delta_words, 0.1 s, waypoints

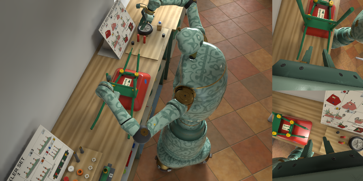R 37 1237 1463, -41 91 -10, -21 1 98, 36. L -132 1288 899, 13 90 41, 95 0 -30, 34. Base. Camera 2391, 0 80 59, 100 0 0

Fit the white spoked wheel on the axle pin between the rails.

R left 1 down 1 tipaway 0 L right 0 B494441500
